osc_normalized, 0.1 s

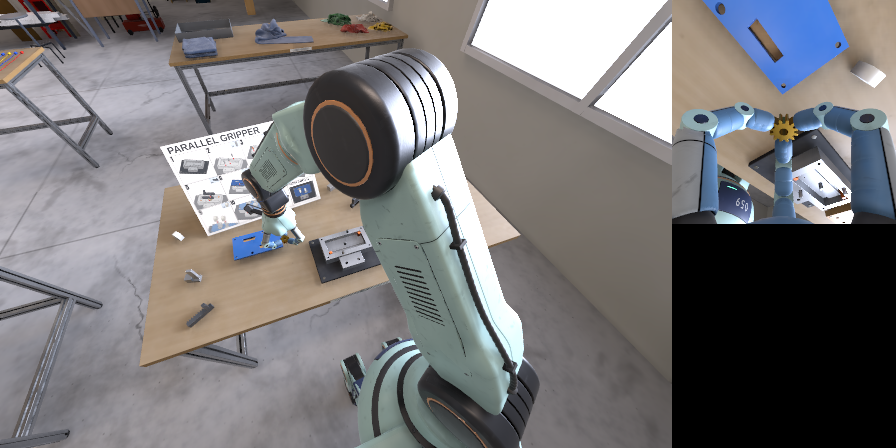R 434 218 65, -1 1 -100, 38 -93 -1, 22, tips 0 -19 132, 17 9 132, -16 9 132. Base. Camera 41 186 658, 55 -19 -81, -32 -95 0

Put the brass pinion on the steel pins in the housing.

[-0.042, -0.146, 0.001, -0.008, 0.001, 0.026, 0.90, 0.000, 0.000, 0.000, 0.000, 0.000, 0.000, 0.000, 0.000, 0.000, 0.000, 0.000, 0.000]
